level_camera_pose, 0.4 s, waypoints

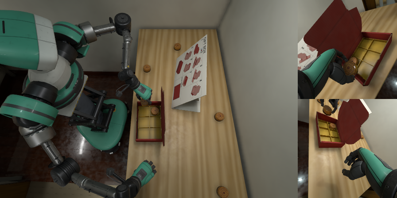R -52 829 -17, 1 100 0, 67 0 74, 20, tips 15 29 124, 21 64 125, 4 64 125, -13 65 122, -27 67 109. L -50 847 354, 2 100 -2, -87 3 49, 35, tips 15 -11 125, 15 -78 125, 6 -45 63, -10 -43 56, -22 -42 51. Base. Camera 1758, -3 92 40, 100 3 0
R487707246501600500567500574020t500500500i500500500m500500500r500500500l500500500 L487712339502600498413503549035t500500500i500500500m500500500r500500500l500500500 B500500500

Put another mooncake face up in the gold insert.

R487707246500600500567500575020t500499500 L485713332503600502432500573020t502487499i501512498l501501500 B501500500
